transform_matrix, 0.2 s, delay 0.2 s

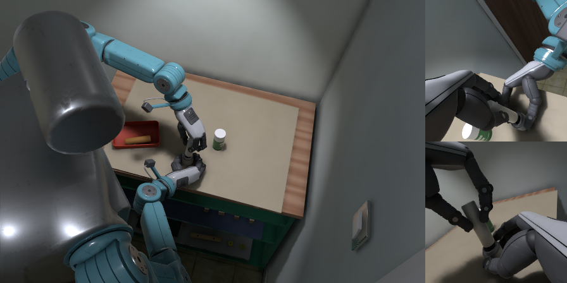R 445 130 29, 47 78 -41, 86 -51 0, 27, tips 14 26 124, 22 67 125, 3 69 125. L 446 128 102, 0 0 -100, -34 94 0, 12, tips 16 -33 124, 24 -57 125, 7 -62 126. Base. Camera 56 -473 1201, 34 44 -83, 87 -49 10
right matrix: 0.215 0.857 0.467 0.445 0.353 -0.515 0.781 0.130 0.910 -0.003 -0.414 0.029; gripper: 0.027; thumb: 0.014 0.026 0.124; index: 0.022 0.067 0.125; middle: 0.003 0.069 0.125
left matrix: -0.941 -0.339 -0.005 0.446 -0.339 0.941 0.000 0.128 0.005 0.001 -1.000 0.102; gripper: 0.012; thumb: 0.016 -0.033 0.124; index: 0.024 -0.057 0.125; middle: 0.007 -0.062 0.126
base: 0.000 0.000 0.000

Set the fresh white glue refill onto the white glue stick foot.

right matrix: 0.214 0.857 0.468 0.445 0.354 -0.515 0.781 0.130 0.911 -0.001 -0.413 0.028; gripper: 0.012; thumb: 0.015 0.057 0.112; index: 0.021 0.046 0.118; middle: 0.004 0.058 0.121
left matrix: -0.940 -0.339 0.038 0.444 -0.339 0.941 -0.008 0.130 -0.033 -0.021 -0.999 0.100; gripper: 0.000; thumb: 0.017 -0.057 0.115; index: 0.022 -0.047 0.121; middle: 0.006 -0.047 0.119
